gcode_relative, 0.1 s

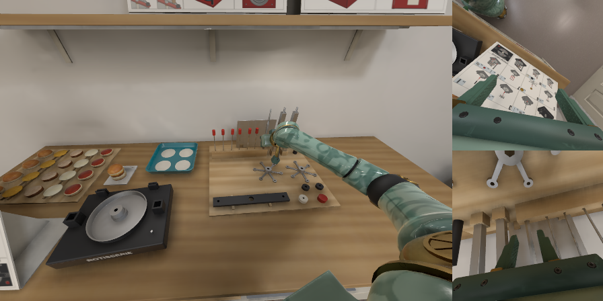R 591 -436 1004, 68 -22 -70, 31 95 0, 35. L 449 601 1245, 0 0 -100, -1 100 0, 110. Base. Head -23 39. Camera 130 -33 1430, 72 -30 -63, -38 -92 0

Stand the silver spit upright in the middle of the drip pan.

T1 G91 G1 X7.0 Y-2.1 Z-7.1 A0.1 B0.2 C-0.3 S35.4
